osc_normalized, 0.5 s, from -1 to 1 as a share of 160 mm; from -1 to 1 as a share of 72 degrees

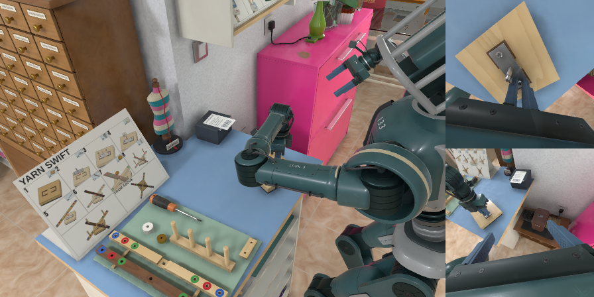R 399 -290 237, 59 49 -64, 64 -77 0, 110. L 445 6 49, 0 0 -100, 48 -88 0, 10. Base. Camera -50 834 909, 52 -57 -64, -77 -64 -6

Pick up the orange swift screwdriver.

[0.000, 0.000, 0.000, 0.000, 0.000, 0.000, -1.00, 0.000, 0.003, 0.043, 0.000, 0.000, 0.000, 0.64, 0.000, 0.000, 0.000]
